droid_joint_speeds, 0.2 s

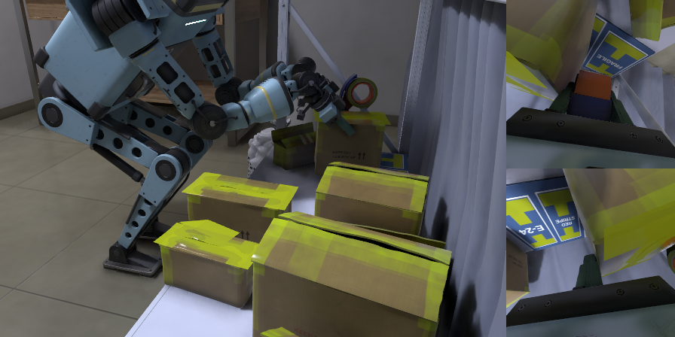R joints 72 -12 -34 80 -8 -66 35, 685 54 489, 68 21 -70, -12 98 19, 0. L joints 58 11 -11 105 3 -72 24, 665 241 489, 71 1 -70, -13 99 -12, 58. Torso joints 112. Base. Camera 668 -1212 899, -20 89 -40, 98 22 0

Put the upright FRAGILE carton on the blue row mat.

[0.00, 0.00, 0.00, 0.00, 0.00, 0.00, 0.00, 0.99, 0.00, 0.00, 0.00, 0.00, 0.00, 0.00, 0.00, 0.56, 0.000, 0.000, 0.000, 0.00]
